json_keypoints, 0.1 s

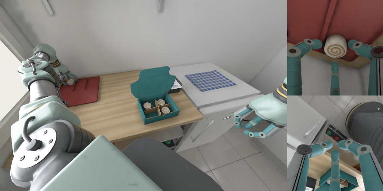R 444 -148 1006, -1 -1 -100, -86 50 0, 14, tips 0 -15 146, 13 8 146, -13 8 147. L 248 881 896, 15 17 -97, -96 -20 -18, 61, tips 0 38 147, 34 -19 147, -33 -19 147. Base. Head 36 44. Camera 91 51 1331, 58 42 -70, 59 -81 0
{"right": {"points": [444.5, -145.8, 1125.6, 458.6, -156.2, 1005.7, 429.2, -139.0, 1005.6], "thumb": [0.0, -15.0, 146.4], "index": [13.1, 7.8, 146.5], "middle": [-12.7, 7.6, 146.5]}, "left": {"points": [230.3, 860.4, 1012.4, 209.3, 873.1, 888.2, 287.0, 889.4, 903.0], "thumb": [0.0, 38.2, 146.9], "index": [33.6, -19.4, 146.7], "middle": [-32.9, -19.2, 146.9]}, "base": [0.0, 0.0, 0.000], "head": [0.632, 0.769]}

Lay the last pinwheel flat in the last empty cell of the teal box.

{"right": {"points": [444.7, -146.0, 1125.6, 458.9, -156.5, 1005.7, 429.2, -139.1, 1005.6], "thumb": [0.0, -15.1, 146.4], "index": [13.3, 8.0, 146.5], "middle": [-12.6, 7.6, 146.5]}, "left": {"points": [230.1, 861.0, 1003.4, 214.3, 874.0, 880.1, 281.7, 888.1, 892.8], "thumb": [0.0, 31.9, 146.9], "index": [29.7, -17.4, 146.7], "middle": [-28.5, -16.2, 146.9]}, "head": [0.631, 0.769]}
